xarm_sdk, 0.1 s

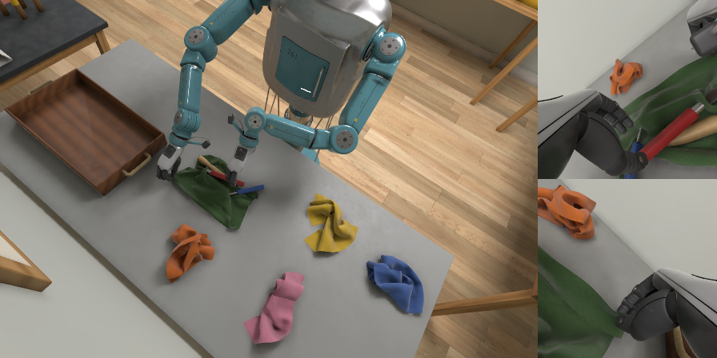R 684 -146 829, 14 0 -99, 99 0 14, 0, tips 16 43 122, 21 56 124, 5 57 124. L 553 48 889, 0 0 -100, -96 -27 0, 41, tips 15 -19 124, 21 -75 125, 4 -76 125. Base. Camera 949 357 1792, -44 -20 -87, -60 79 12
right.set_servo_cartesian([684.4, -145.7, 829.3, 172.2, -0.2, 90.2])
right.set_gripper_position(0)
right.move_thumb(16.2, 42.6, 122.3)
right.move_index(20.9, 56.2, 124.3)
right.move_middle(4.6, 57.0, 123.7)
left.set_servo_cartesian([553.0, 47.5, 889.1, 179.9, -0.2, -74.5])
left.set_gripper_position(367)
left.move_thumb(15.4, -18.8, 124.0)
left.move_index(20.6, -75.0, 125.3)
left.move_middle(4.2, -75.5, 125.0)
base.move(0.0, 0.0, 0.0)

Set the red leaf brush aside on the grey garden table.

right.set_gripper_position(3)
right.move_thumb(16.6, 47.5, 120.4)
right.move_index(20.6, 51.1, 122.4)
right.move_middle(4.6, 56.0, 123.2)
left.set_servo_cartesian([550.7, 49.4, 869.7, 179.9, -0.2, -72.9])
left.set_gripper_position(312)
left.move_thumb(15.3, -22.9, 124.0)
left.move_index(20.6, -72.3, 125.3)
left.move_middle(4.1, -73.5, 125.0)
base.move(0.0, -0.1, 0.0)
